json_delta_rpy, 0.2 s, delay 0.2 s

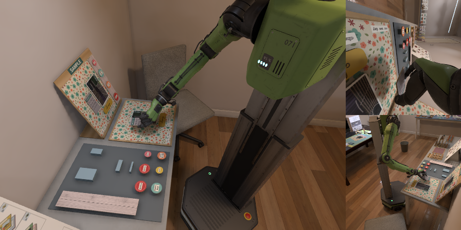R 347 -409 64, 65 -47 -60, 58 81 0, 34, tips 15 13 124, 15 80 126, 7 44 67, -10 42 59. Base. Camera 614 217 761, -43 -57 -69, -82 57 4

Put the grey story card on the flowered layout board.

{"arm": {"position": {"x": -2.9, "y": 0.0, "z": -15.2}, "rotation": {"roll": -0.2, "pitch": -0.3, "yaw": -1.2}, "grip": 0.20}}
